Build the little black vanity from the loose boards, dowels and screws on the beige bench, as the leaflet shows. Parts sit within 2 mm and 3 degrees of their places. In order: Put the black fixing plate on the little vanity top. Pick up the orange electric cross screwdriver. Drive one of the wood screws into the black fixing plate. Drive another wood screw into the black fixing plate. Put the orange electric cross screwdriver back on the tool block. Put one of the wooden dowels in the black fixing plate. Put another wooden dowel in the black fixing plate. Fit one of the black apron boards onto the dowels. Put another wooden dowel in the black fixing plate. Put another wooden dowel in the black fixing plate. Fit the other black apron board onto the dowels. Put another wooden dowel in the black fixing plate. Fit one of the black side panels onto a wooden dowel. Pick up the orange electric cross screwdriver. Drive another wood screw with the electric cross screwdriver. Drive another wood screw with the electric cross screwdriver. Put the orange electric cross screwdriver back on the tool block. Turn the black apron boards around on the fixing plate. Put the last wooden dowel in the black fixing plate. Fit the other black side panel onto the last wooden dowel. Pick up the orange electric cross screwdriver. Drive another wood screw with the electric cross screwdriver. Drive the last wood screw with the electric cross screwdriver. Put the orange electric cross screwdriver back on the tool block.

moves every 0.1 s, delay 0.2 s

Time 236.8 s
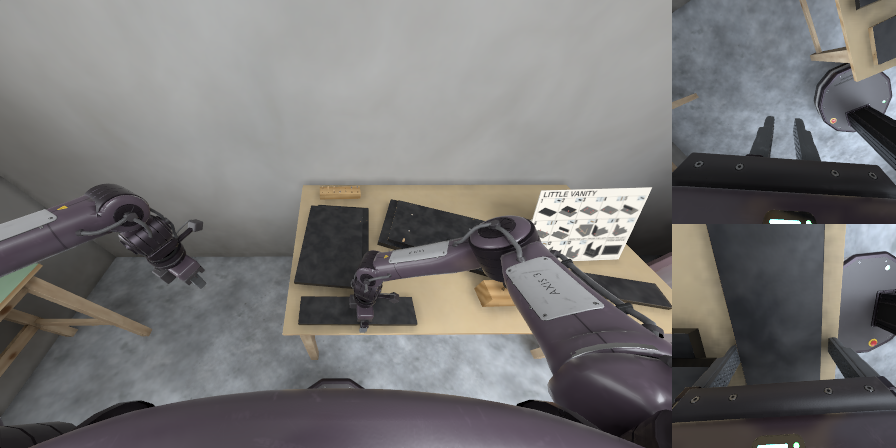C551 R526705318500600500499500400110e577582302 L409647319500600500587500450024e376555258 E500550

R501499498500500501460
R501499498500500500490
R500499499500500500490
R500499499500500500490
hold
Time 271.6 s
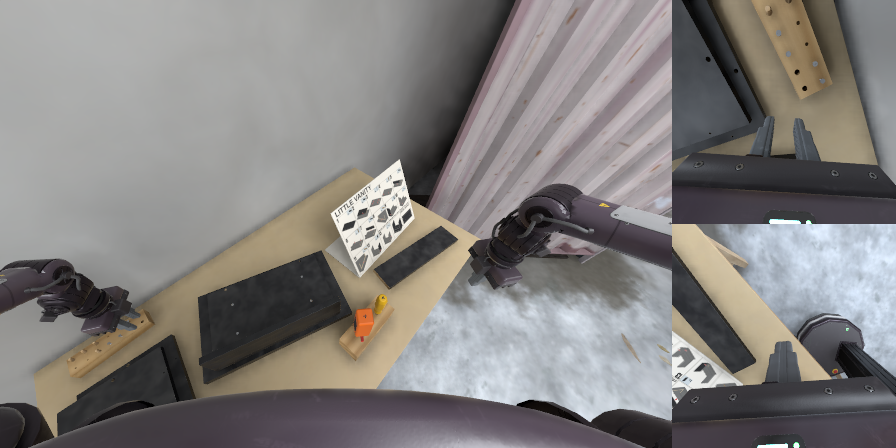C551 R599647318501600500517500401000e631550258 L351680302501600500477500597024e374563248 E500550

L459507478
L462505482500499501500
L472504484
L483502490
L492501494
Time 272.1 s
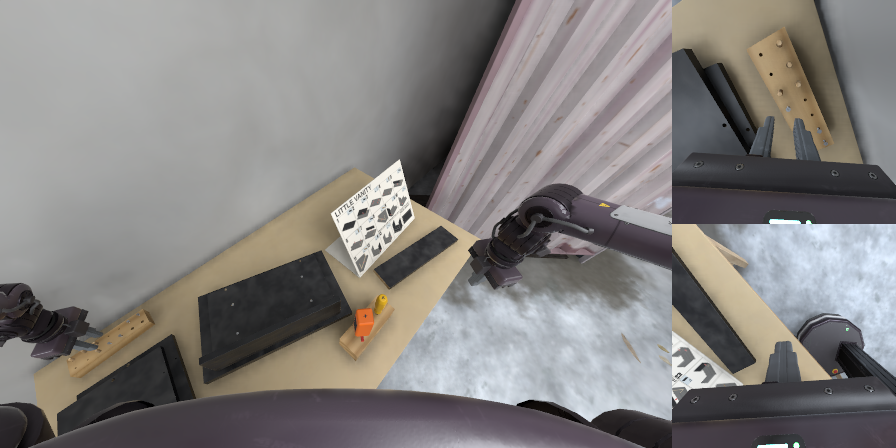C551 R599647318501600500517500401000e631550259 L327684290501600500475500597024e375568253 E500550

hold
L501498499
hold
hold
hold
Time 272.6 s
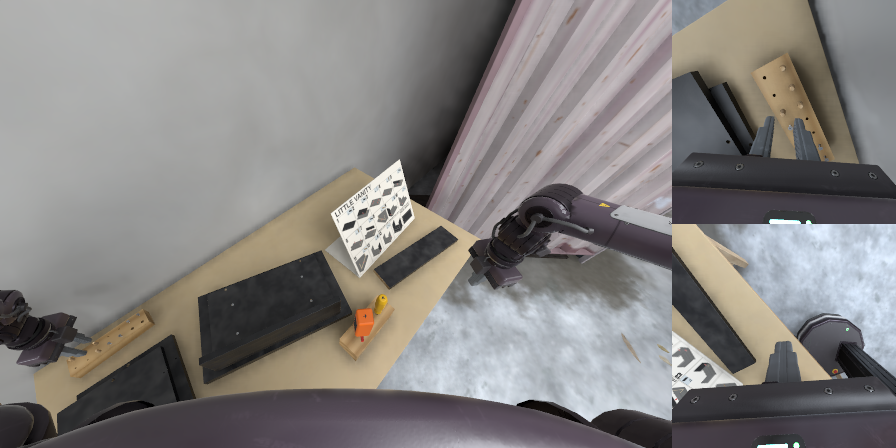C551 R599647318501600500517500401000e631550259 L322685288500600500475500597024e377571255 E500550

L501499500
hold
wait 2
L502503499
L502508499
L502514498
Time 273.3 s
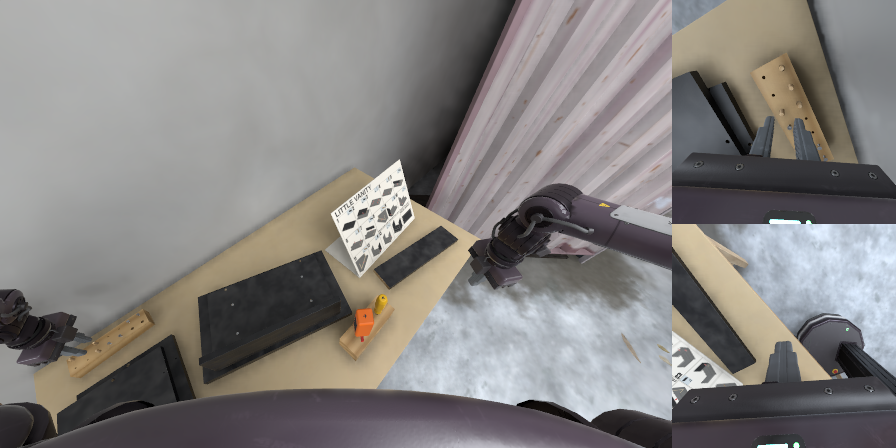C551 R599647318501600500517500401000e631550259 L322685288500600500475500597024e377571255 E500550

L503518498
L503518499
L502514498
L501509498
L500505499
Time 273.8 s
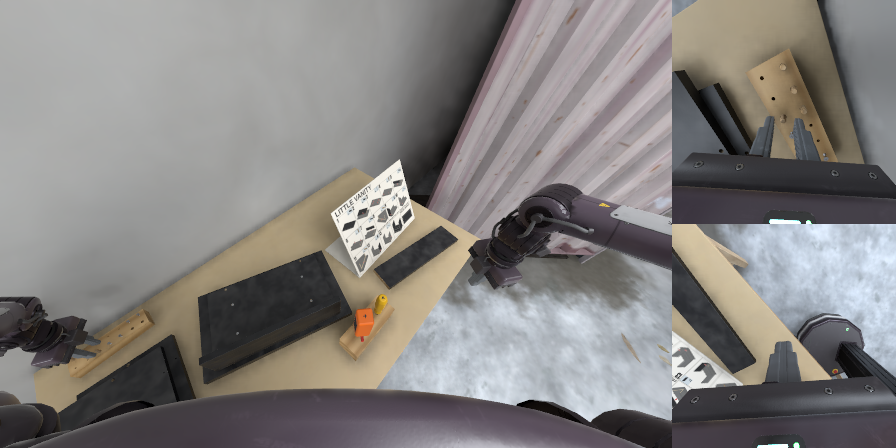C551 R599647318501600500517500401000e631550259 L323693288500600500475500597024e380578258 E500550

L501502499
hold
hold
L501498499501500500476
hold
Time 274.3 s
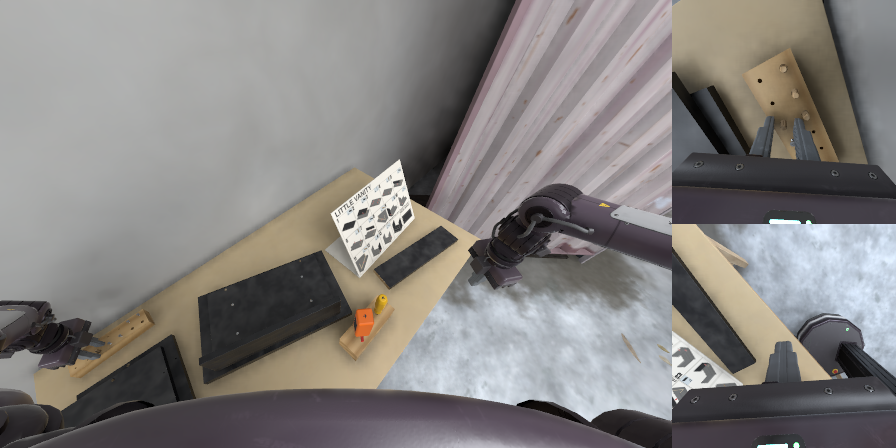C551 R599647318501600500517500401000e631550258 L323697288500600500475500597024e382582260 E500550

hold
hold
hold
hold
hold
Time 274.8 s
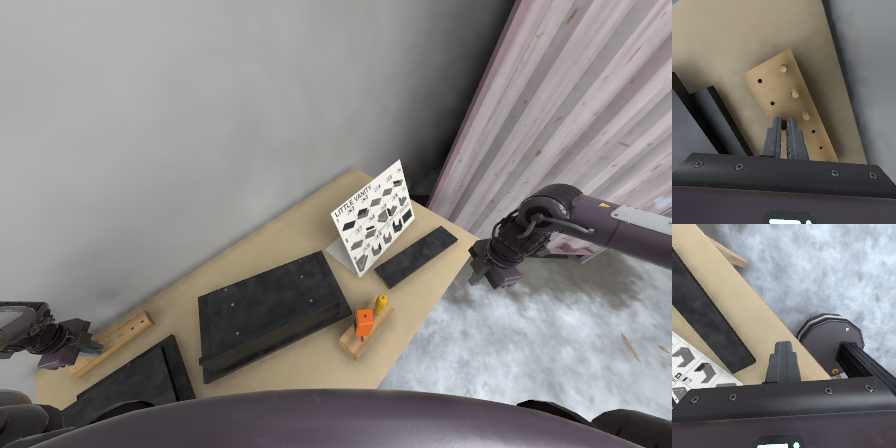C551 R599647318501600500517500401000e631550259 L323696288500600501475499597006e381582259 E500550

hold
L501497499
L501494499
L501489499499499500500
L501485499
L501482498
L502480498
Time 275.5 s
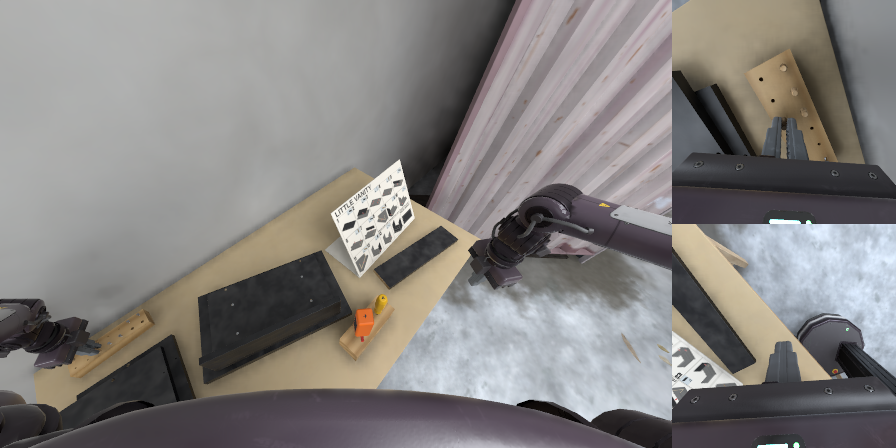C551 R599647318501600500517500401000e631550259 L323693288500600500474500597006e380579259 E500550

L502483499
L501488499
L501493499
hold
hold
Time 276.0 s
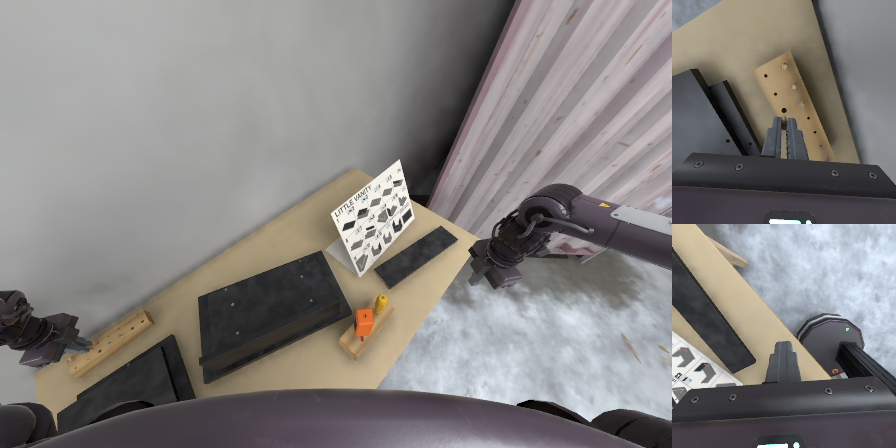C551 R599647318501600500516500401000e631550259 L323686288500600500474500597006e376571255 E500550

hold
L506497502
L513496506
L525496512
L535496517
L541497521
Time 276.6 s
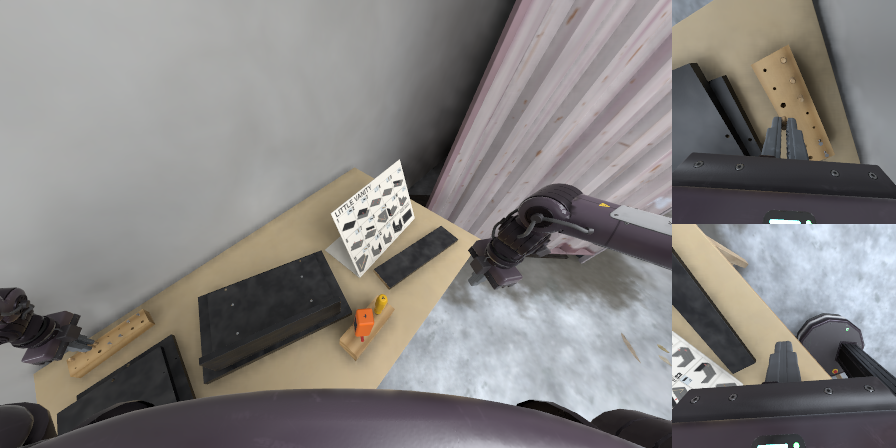C551 R599647318501600500517500401000e631550259 L326685289500600500474500597006e376569253 E500550

L545498523
L547499524
L546499524
L546500523
L547500523
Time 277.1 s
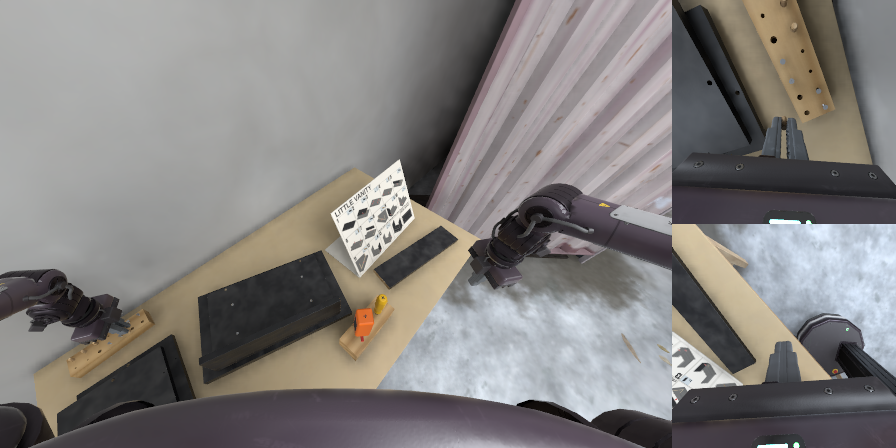C551 R599647318501600500516500401000e631550259 L348684301500600500474500597006e374565250 E500550

L547499523e504503516
L546499524
L545499524
L546499523
L546499523
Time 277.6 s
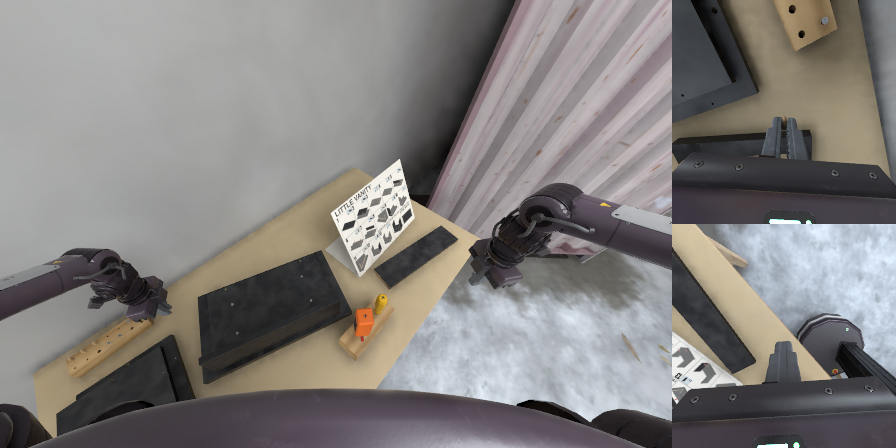C551 R599647318501600500517500401000e631550258 L373683314500600500474500597006e376566257 E500550

L546500523
L546499524501500500500
L545499524
L545499523
L546499523
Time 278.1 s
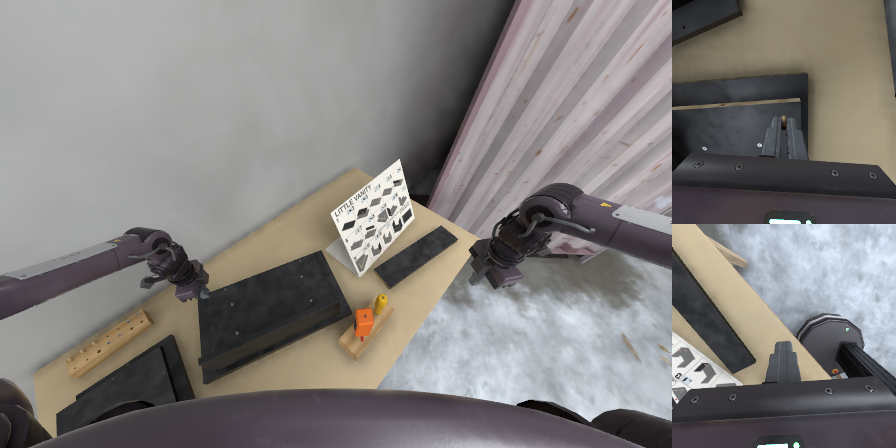C551 R599647318501600500517500401000e631550258 L399683327500600500474500597006e382571268 E500550

L545500523e526508532
L545499524
L546499524
L546500523
L545499523
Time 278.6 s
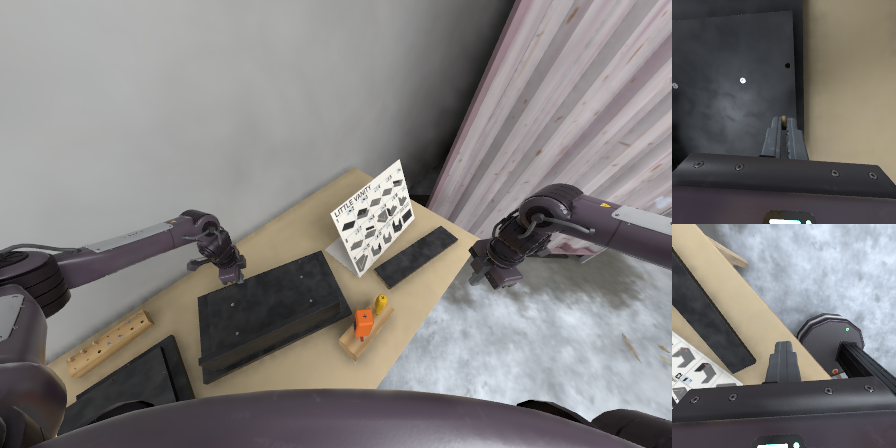C551 R599647318501600500517500401000e631550258 L424684341500600501474499597006e394576284 E500550

L544498523
L544499523
L545499523
L542499522
L538499519501501500500
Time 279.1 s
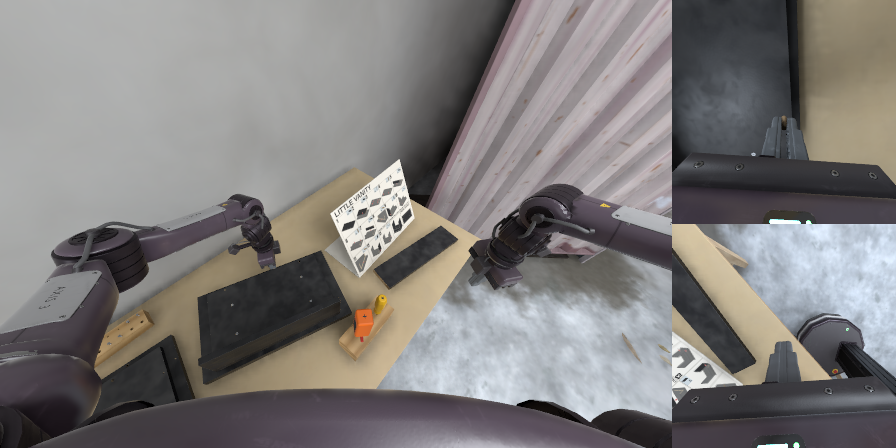C551 R598648318501600500517500401000e631550258 L449684354500600500474500597006e414581297 E500550

L528499514
L517499508
L507499503
hold
hold
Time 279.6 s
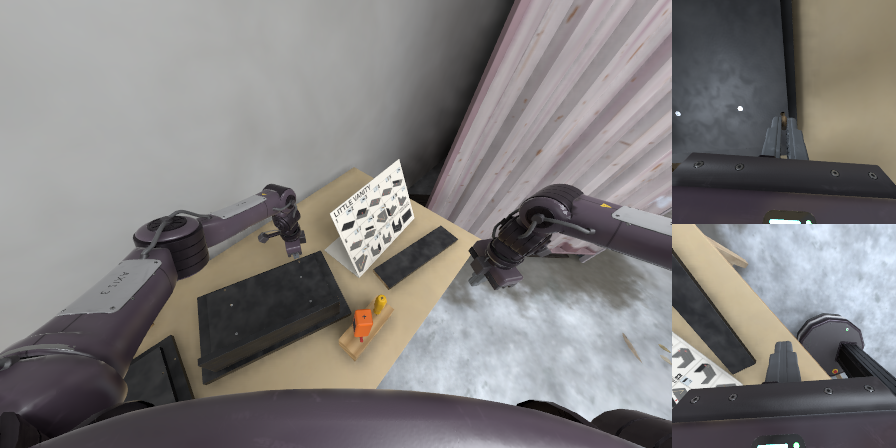C551 R598648318500600500517500401000e630550257 L467684363500600501475499597006e435582304 E500550

hold
hold
hold
hold
L498499498
hold
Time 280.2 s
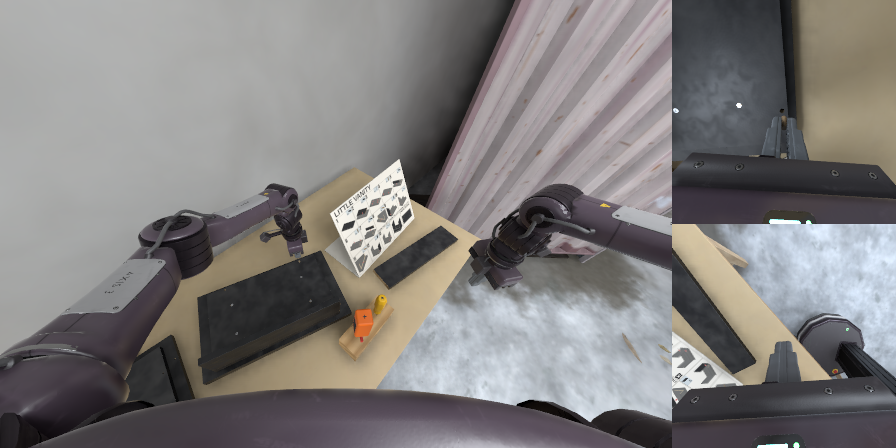C551 R598648318500600500517500401000e630550258 L468684364500600501475499597006e436582304 E500550

L498499498
R499499499
hold
L499500497
L499502497
L499506497
L500509497
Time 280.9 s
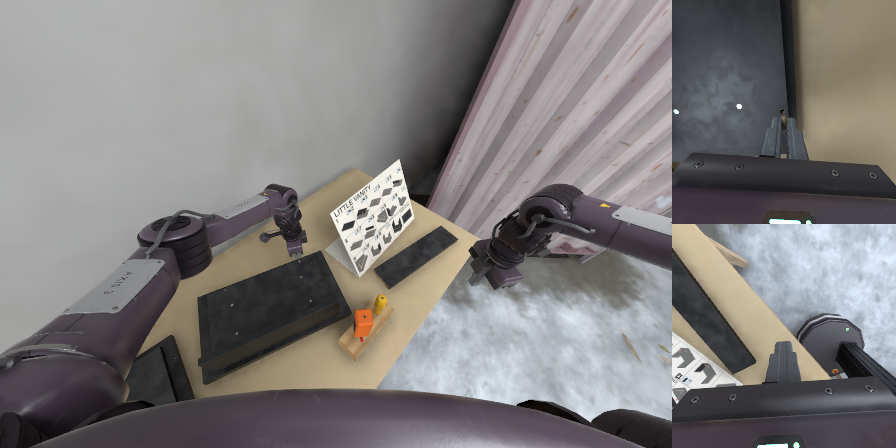C551 R598648318500600500517500401000e630550258 L468684364500600501475499597006e436582304 E500550

L500509497500499500500
L500507497
L500504498
L499501498
hold
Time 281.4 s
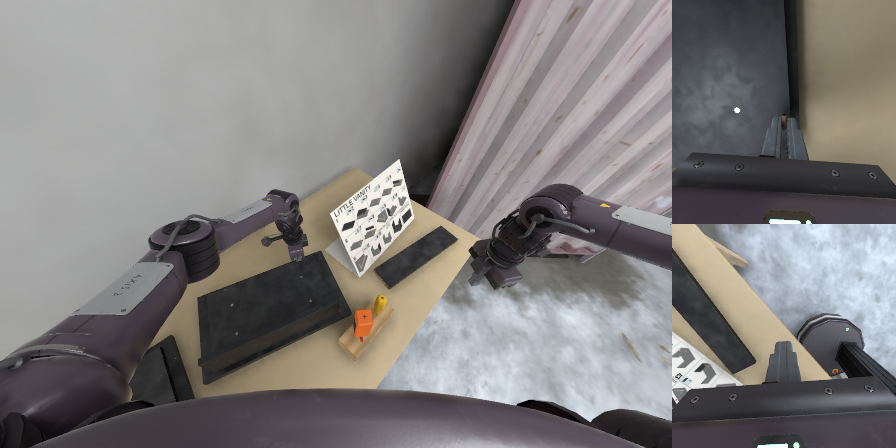C551 R598648318500600500517500401000e630550258 L468689363500600501474499597006e439585303 E500550

hold
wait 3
L499500499500501499500
L499502499
L499503498
L499502497
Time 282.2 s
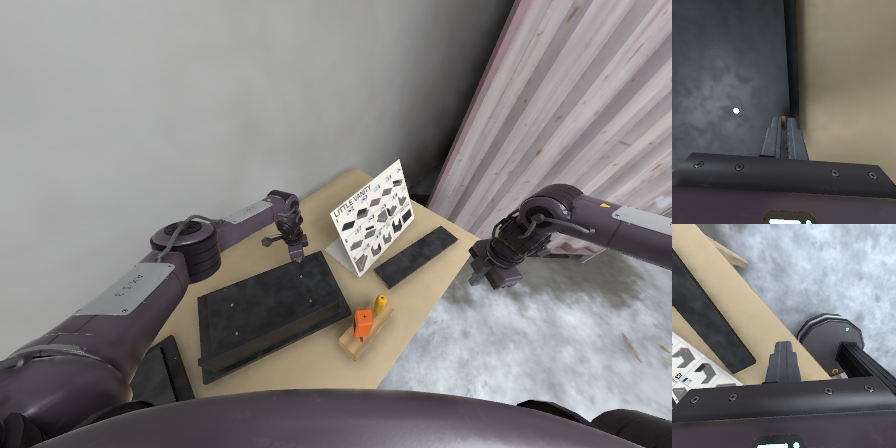C551 R598648318500600500517500401000e630550258 L468689363500600501475499597006e439585303 E500550

L499501497
hold
hold
L499502498
L499504498
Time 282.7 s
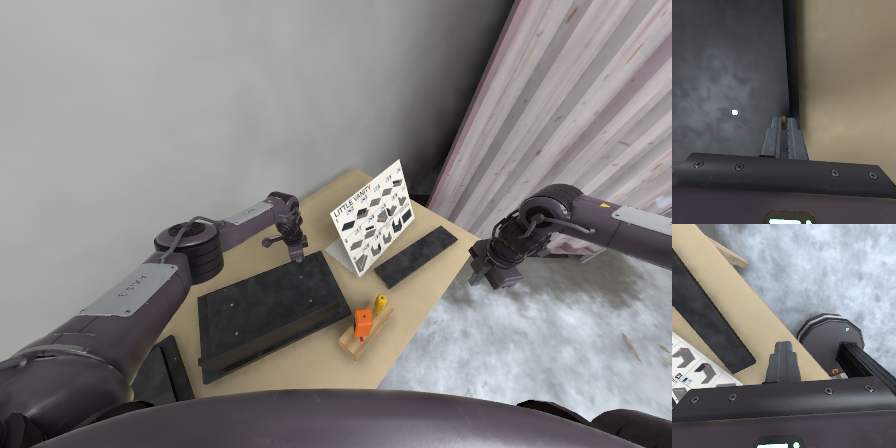C551 R598648318500600500517500401000e630550258 L468691364500600501475499597006e440586303 E500550

L499505498
L498507498500499500511
L498508498
L498507498500500500500
hold
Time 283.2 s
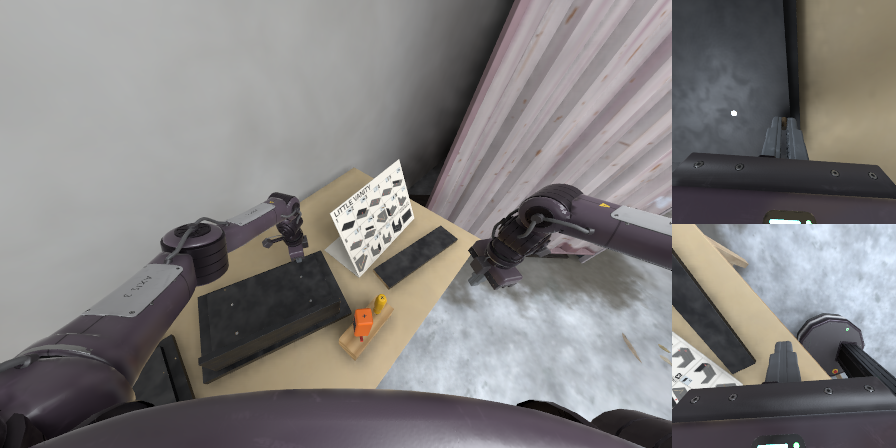C551 R598648318500600500517500401000e630550259 L468692364500600501474500597006e443586304 E500550

hold
L499504498
L500498498
L500494496
L499491497
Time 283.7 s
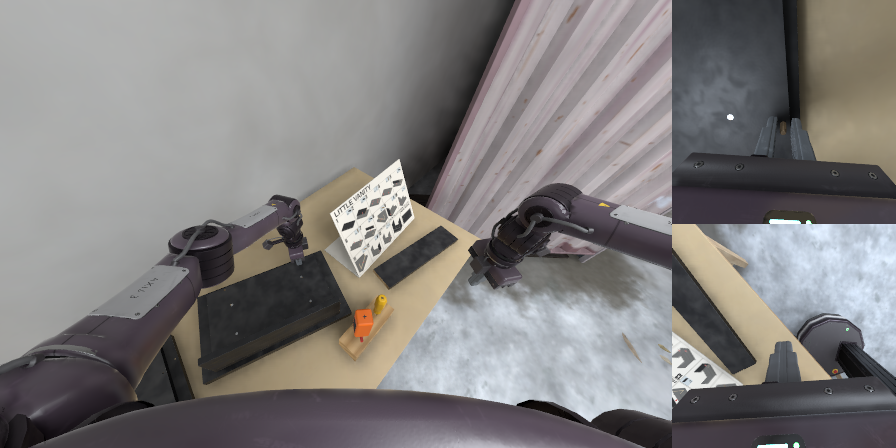C551 R598648318500600500517500401000e630550258 L468694363500600500474500597017e445587302 E500550

L498486498
L498483498499500500483
L498487498
L499493498
L500499497
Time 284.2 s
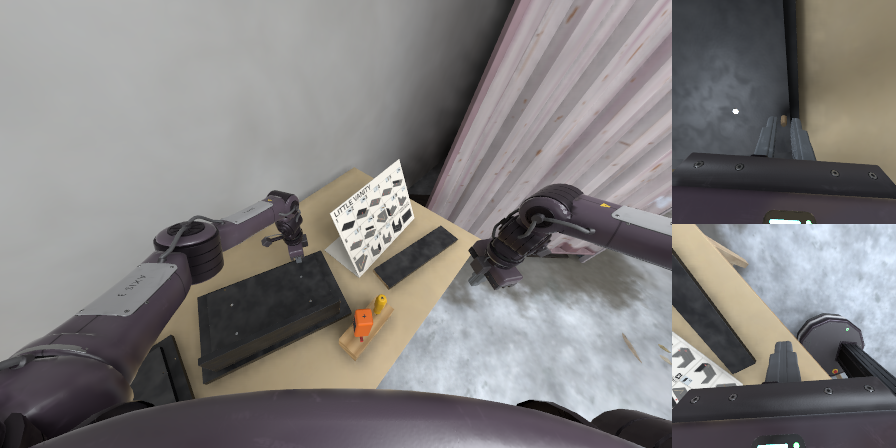C551 R598648318500600500517500401000e630550258 L468689364500600500474500597017e440585304 E500550

L499503497
L499506497
L499508498
L499509498
L499513498
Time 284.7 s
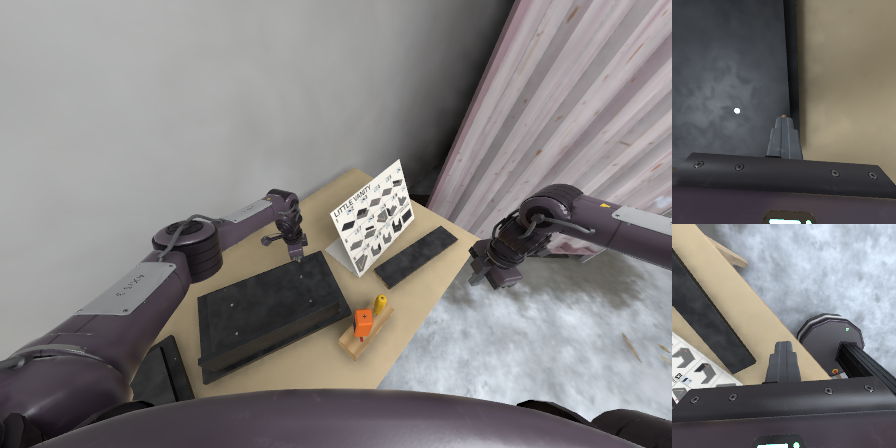C551 R598648318500600500517500401000e630550258 L468689363500600500474500597000e440585304 E500550

L499515498
L498516498
hold
hold
L498513498
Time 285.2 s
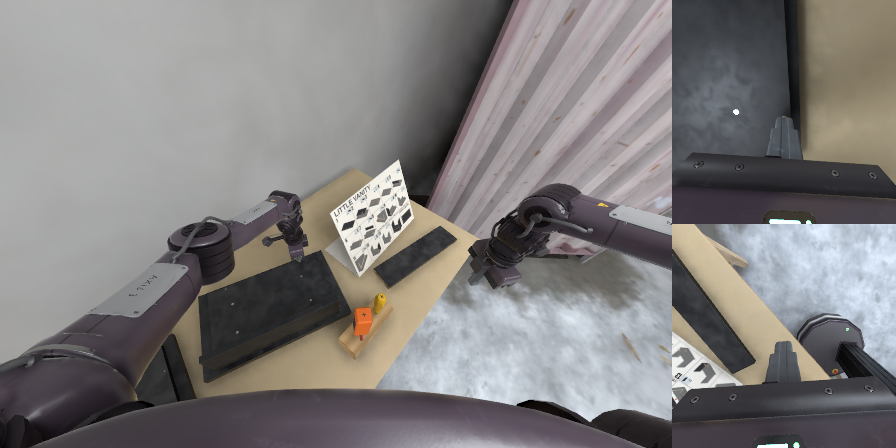C551 R598648319500600500516500401000e630550261 L468691366500600500474500597000e446586306 E500550

L499509498501500500524
L499500498
L499490499
L499483498
L499482496
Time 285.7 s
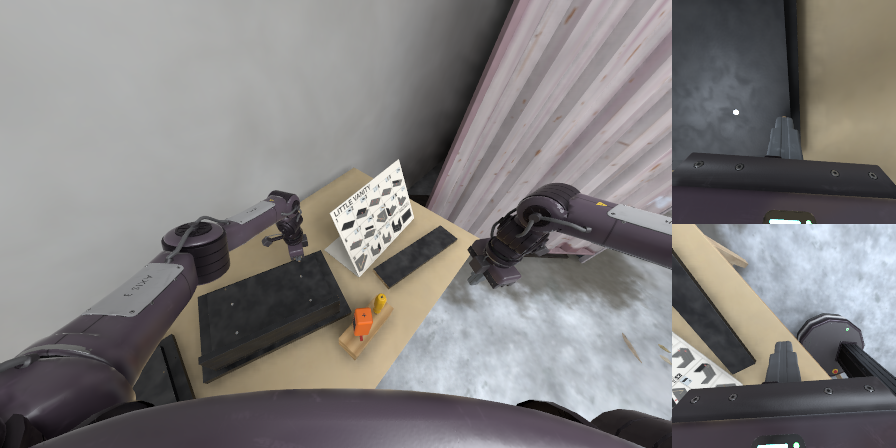C551 R598648319500600500517500401000e630550259 L468690364500600500475500597000e442586304 E500550

L499488496
hold
hold
hold
hold
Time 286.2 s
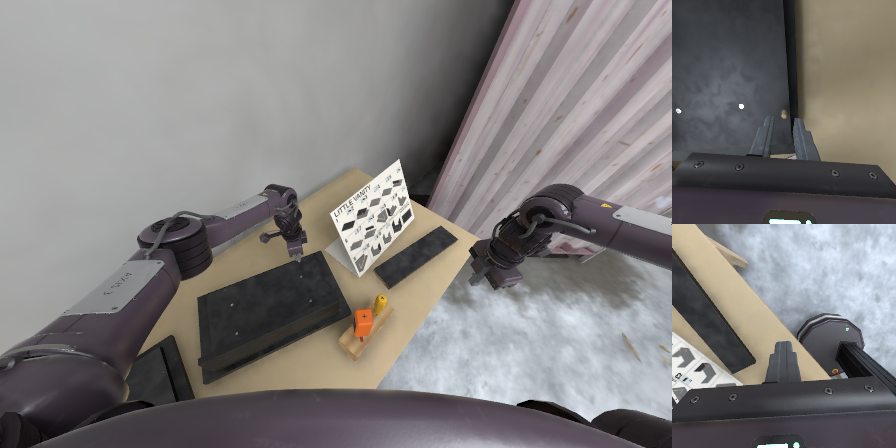C551 R598647318500600500517500401000e630550258 L468684363500600501474499597024e436583304 E500550

hold
hold
hold
hold
R492495501 L491497497500497500500e498496502
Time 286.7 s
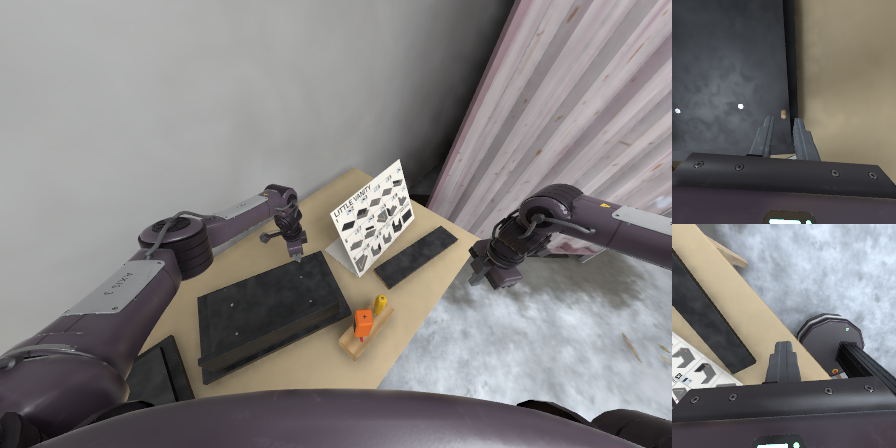C551 R598648318500600500517500401000e630550258 L468684363500600500474500597024e436583304 E500550

R482490502 L482494495500494500500
R470484504 L468489493500489500500
R459478507 L457486490500485499500
R454474508 L450485489500482499500
R452474508 L449484488499481500500
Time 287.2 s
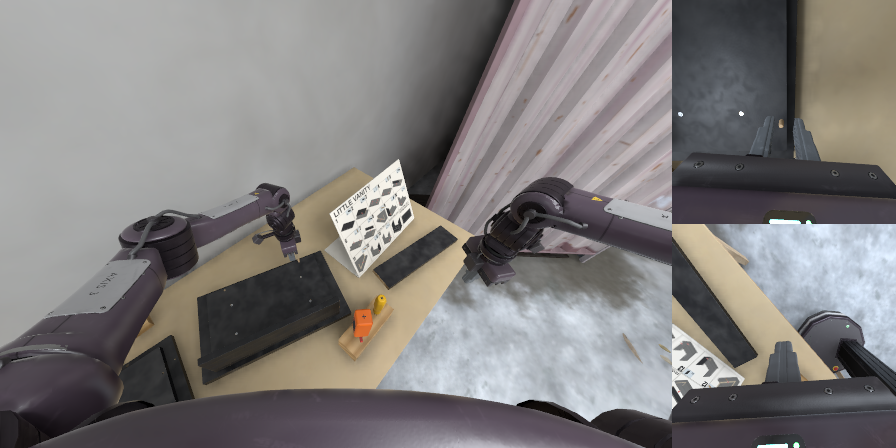C551 R591644319500600500516500401000e628548262 L460682362500600500465500594024e427581303 E500550

R454475508e477479533 L450483489499482500500
R459477507e474473530 L451483489500482500500
R470482505 L452484490500482500500
R480489502e486490514 L455486490500484500500
R490494500e491493508 L467488492500488500500
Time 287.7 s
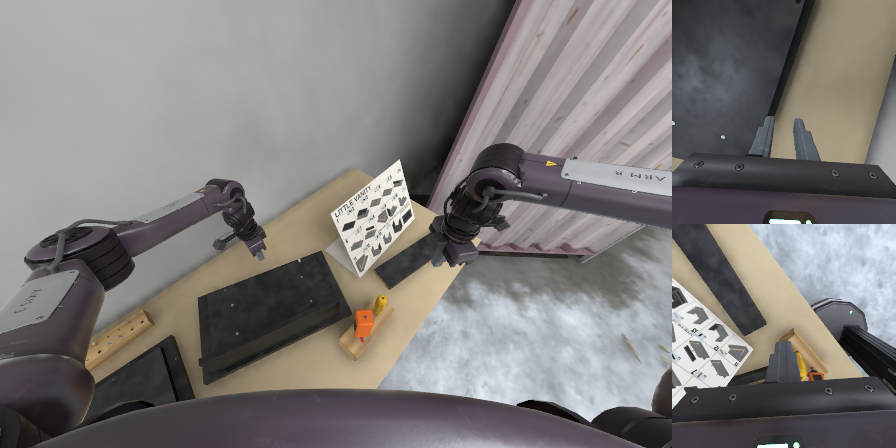C551 R567630324501600500516500401000e619539277 L434673357500600500435500576024e405577293 E500550

R498498499 L479492494500492500500
L491496497500496501500
hold
L501499499
L500499499500500500500
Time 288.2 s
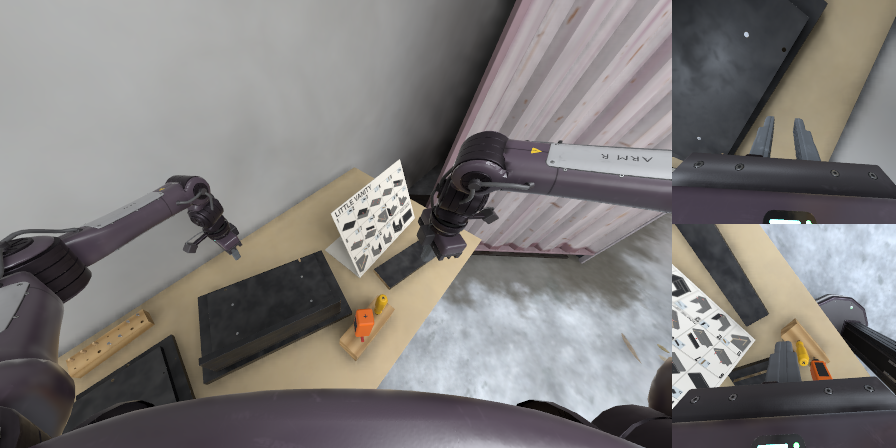C551 R562627326501600500517500401000e616535281 L418668354500600500421500561024e397575287 E500550

hold
hold
B498503505
B492513518
B484526536
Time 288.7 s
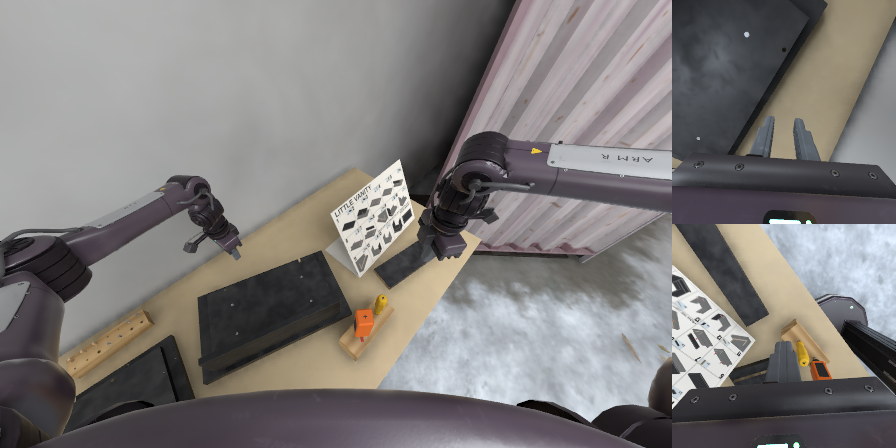C551 R562627326501600500517500401000e616535281 L418668354500600500421500561024e397575287 E500550

B478537551
B474543559
B473543559
B477537551
B484527537
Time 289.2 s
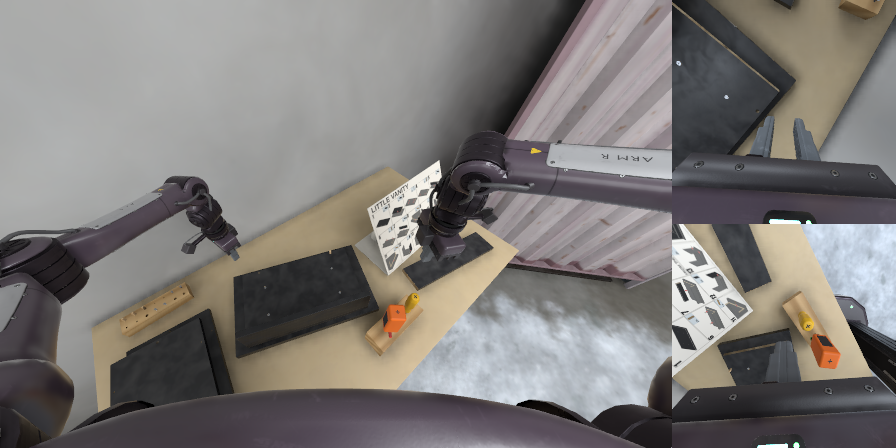C551 R560627325500600500517500401000e614535280 L416668353500600500421500561024e395574286 E500550

B492513520
hold
hold
hold
hold
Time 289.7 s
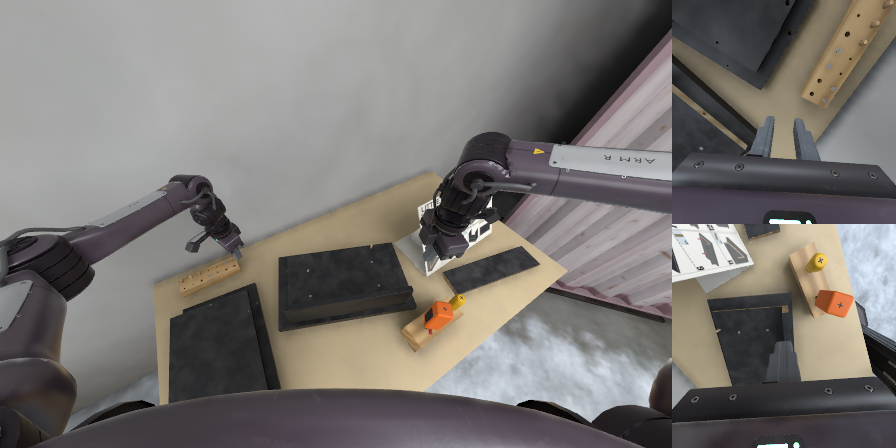C551 R564627326501600500516500401000e618536282 L420668355500600500421500562024e400575289 E500550

hold
hold
hold
hold
hold
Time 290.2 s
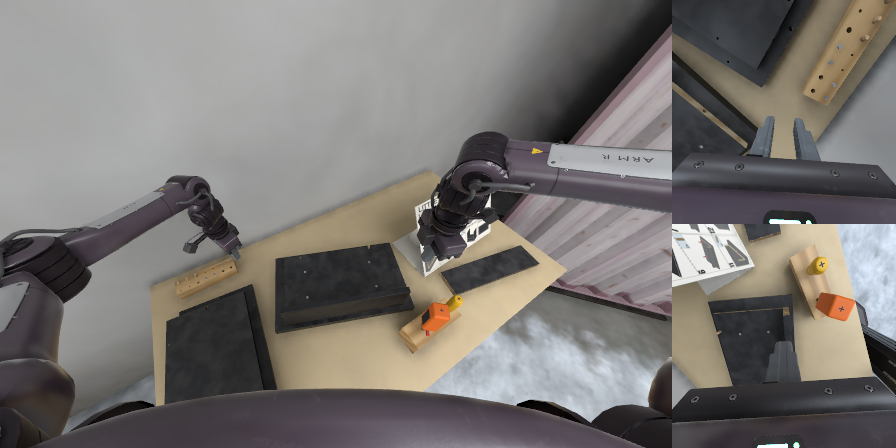C551 R562627325501600500517500401000e616535281 L418668354500600500421500561024e397575287 E500550

hold
R500502498 L500502498
R499508498e498509502 L499508498e503510502
R500516498e498518502 L499516498e503519503
R500522499e498523503 L500523498e503523503
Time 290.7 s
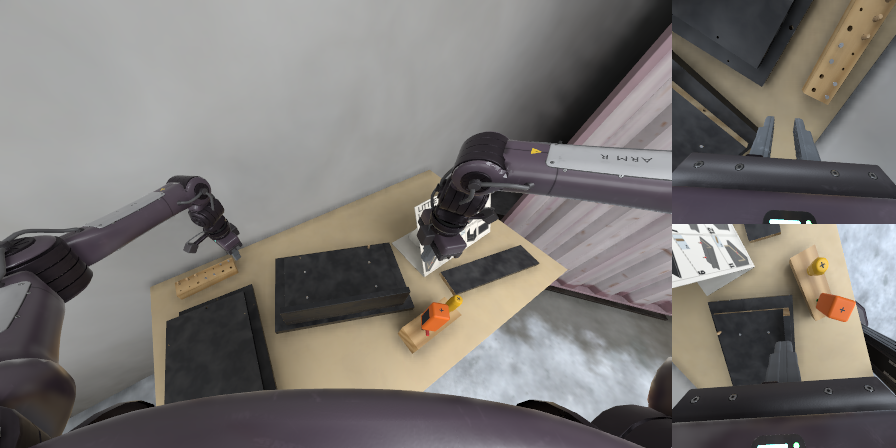C551 R561628325500600500517500401000e615535281 L417668354500600500421500561024e397575287 E500550

R500525500e498523503 L501525499e504523503
R501524499e498522503 L501523499e504523503
R501520499e499520502 L501519499e503521503
R500515498e499519501 L501515499e502519502
R500509498e499514501 L500509498e501515502
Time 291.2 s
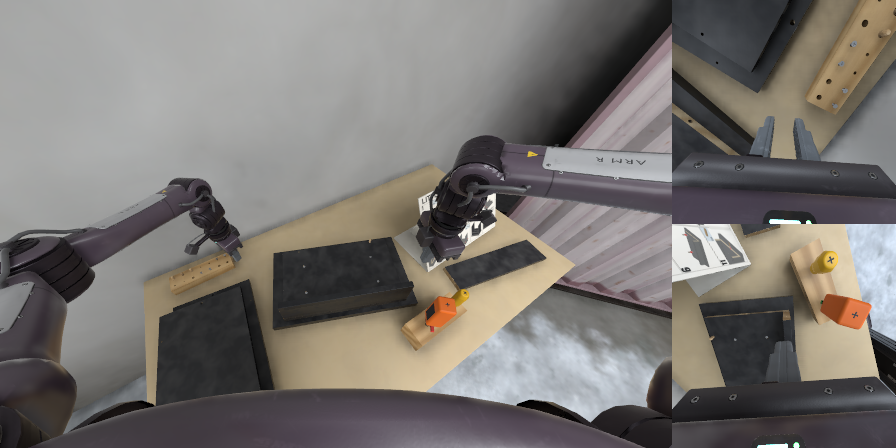C551 R562629325501600500517500401000e615536281 L417670354500600500421500561024e397575287 E500550

R500502499
L500498499
hold
hold
hold
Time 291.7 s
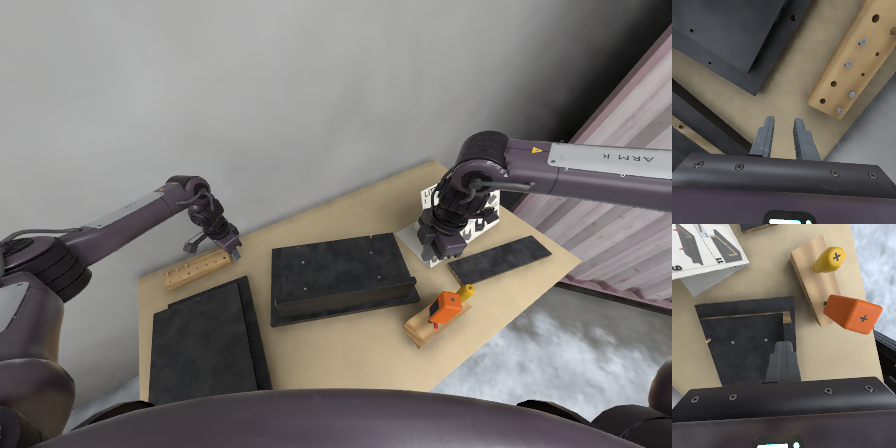C551 R561627326500600500517500401000e616535281 L418668354500600500421500561024e397575287 E500550

L492500497500497500500
L483500496500494500500
L470499494500489500500
L460499492500485500500
L453500490500483500500
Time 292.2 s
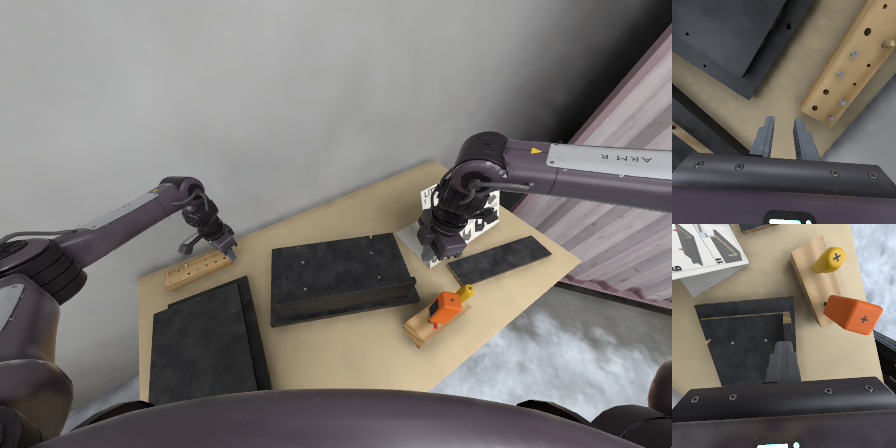C551 R561627326500600500517500401000e615535281 L412668353500600500417500556024e395575286 E500550

L450500490501482500500
L449499490501481500500
L450499490500481500500
L452499491500482500500
L457498492500484500500
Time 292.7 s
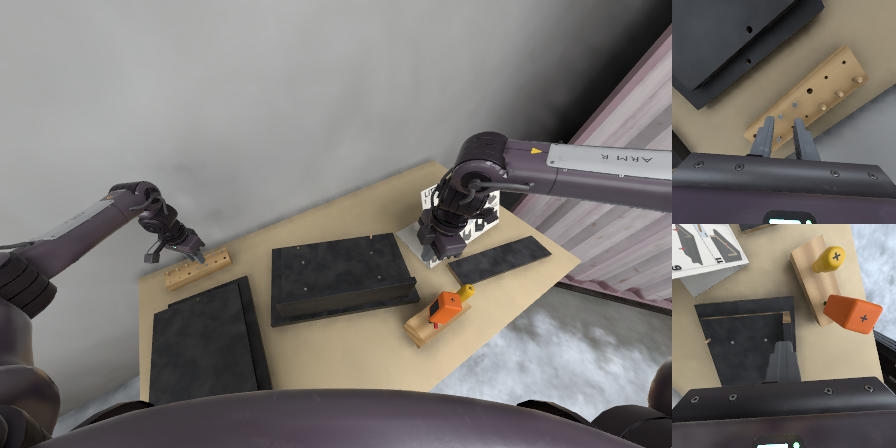C551 R562627326501600500517500401000e616535281 L385668349500600500403500525024e390574280 E500550

L468498493500488501500
L481499495501492501500
L491499497501496501500
hold
hold
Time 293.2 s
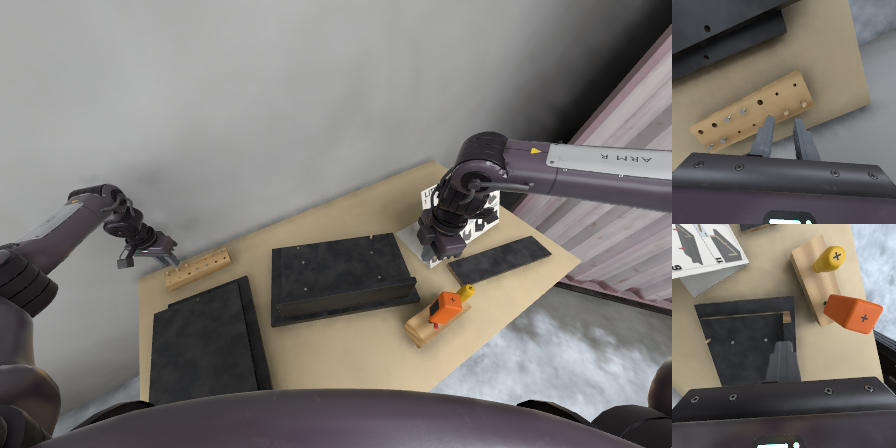C551 R562627326501600500517500401000e616535281 L367668346500600500400500501024e390574280 E500550

hold
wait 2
L502498498
L503498498
hold
hold
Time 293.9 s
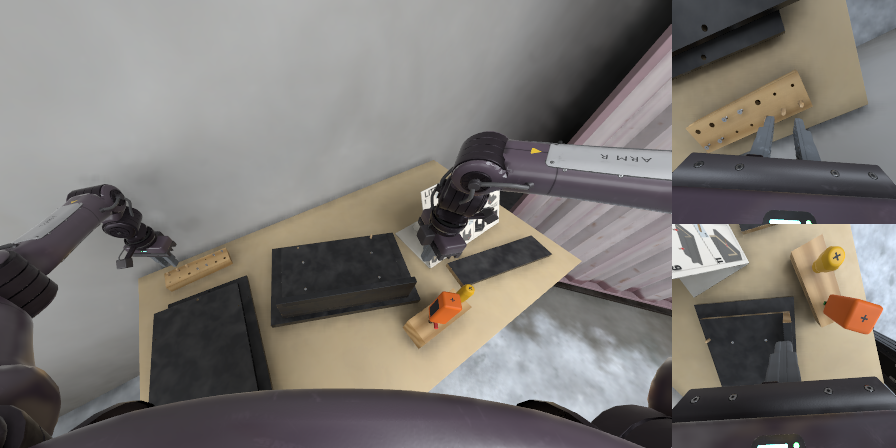C551 R562627326501600500517500401000e616535281 L367668346500600500400500501024e390573280 E500550

hold
L501503499
L501508499
L501513498499500500500
L501516498
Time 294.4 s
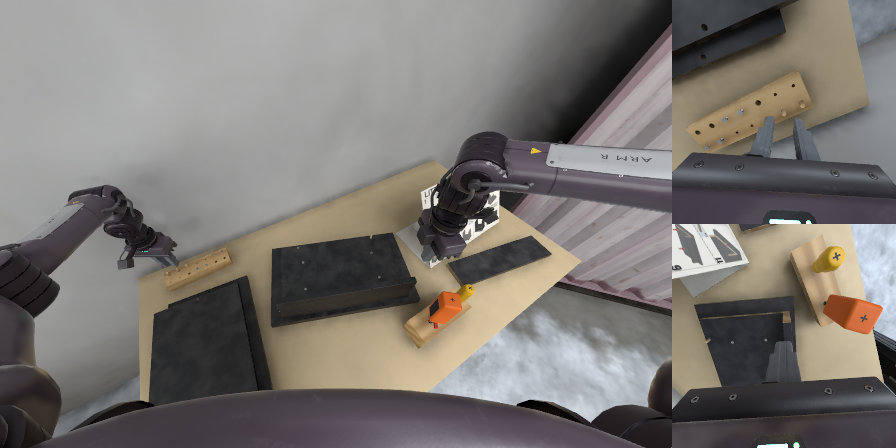C551 R562627326501600500517500401000e616535281 L367670346500600500400500501024e390574280 E500550

L502516499
L501513498
L501509498
L501505498
hold
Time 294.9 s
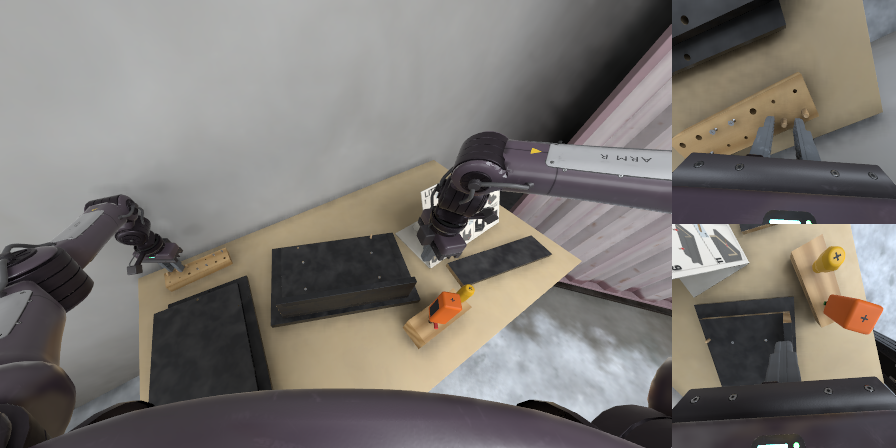C551 R562627326501600500517500401000e616535281 L367678346500600499400500501024e396578285 E500550

hold
L502498498501499500476
hold
L502498497500500500500
hold
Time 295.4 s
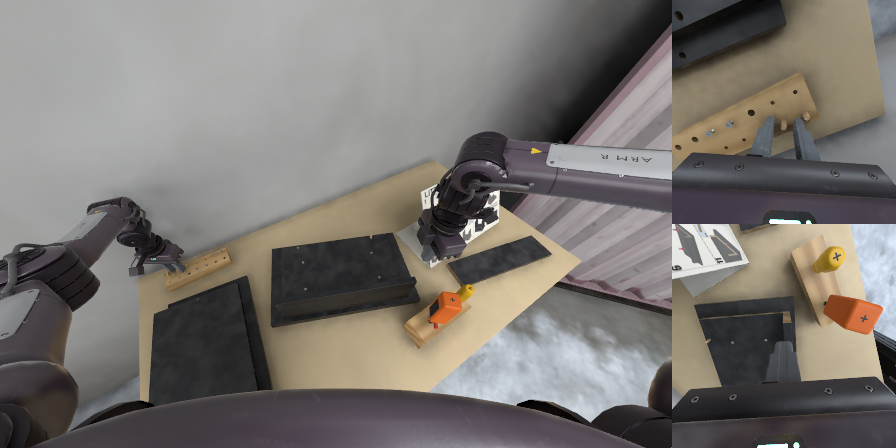C551 R562627326501600500517500401000e616535281 L367679346500600500400500500024e397579286 E500550

hold
hold
hold
hold
hold
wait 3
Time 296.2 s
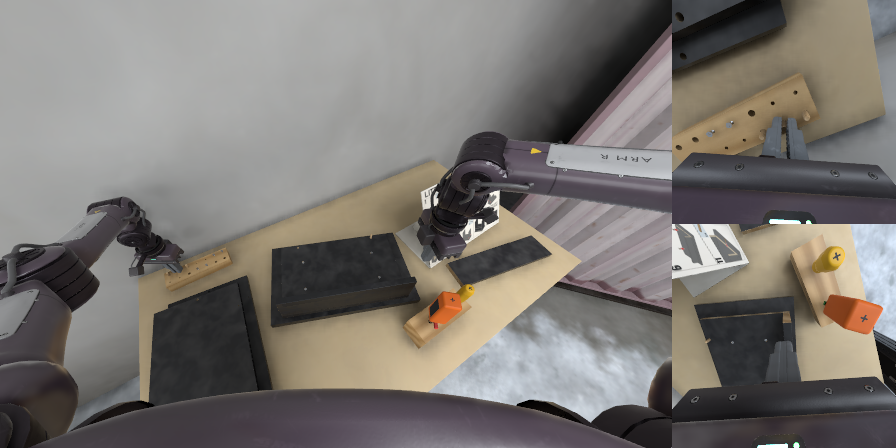C551 R562627326501600500517500401000e616535281 L367679346500600500400500500006e397579286 E500550

R502492499 L502495497
R504484498 L502492497
R512479496e504487489 L502489497
R522478494e508487482 L502485497
R535484491e516498475 L502480497
R547493489e522509470 L502479498
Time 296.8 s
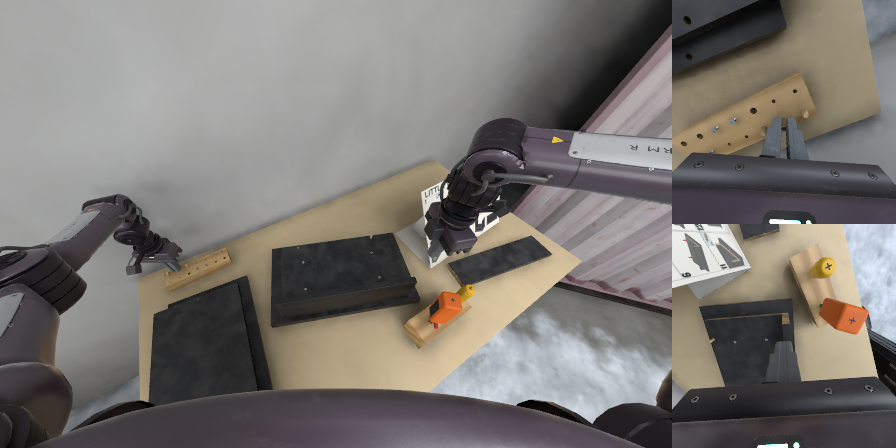C551 R565620325501600500517500401000e617532278 L367676346500600500400500500006e395578283 E500550

R553498488e522514467 L503483498
R553502489e519515468 L503488498
R545508490e514515474 L501493499
R536517492 L500497499
R522531495
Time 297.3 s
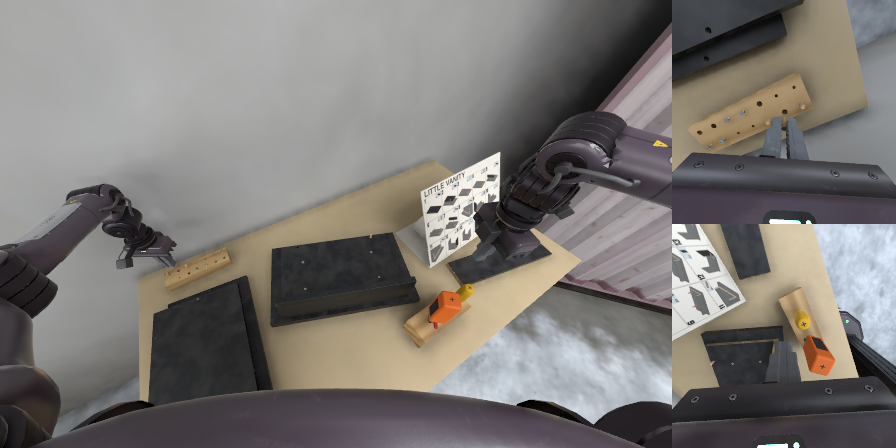C551 R590618320500600500516500401000e628537260 L367667346500600500400500500006e389574280 E500550

R511543497
R504547498
R501545498e499513510
R500534499e499514509
R500523499e499511507
